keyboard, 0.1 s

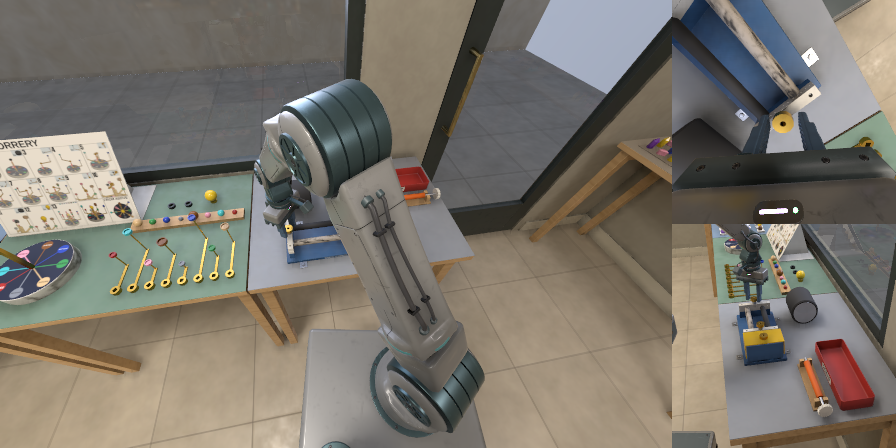R -146 603 459, 0 100 0, -42 0 -91, 37. Base. Camera 695, 0 78 62, 100 0 0

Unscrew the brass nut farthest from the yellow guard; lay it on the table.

> q13 x34
